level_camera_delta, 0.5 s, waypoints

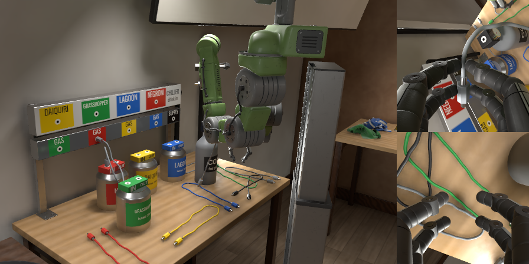R 231 661 1774, -12 99 -8, -99 -11 6, 34, tips 18 -25 147, 18 25 146, -18 25 146, -18 -25 147. L 43 246 1579, 1 64 76, 4 76 -64, 3, tips 19 9 147, 18 -9 147, -18 -13 146, -18 15 146. Base. Camera 767, 1 28 96, 100 -4 0

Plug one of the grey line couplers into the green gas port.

R517540471487508501499t500500500i500500500m500500500r500500500 L504432508509506514497t500481490i500526486m500521489r500478490 B500500500
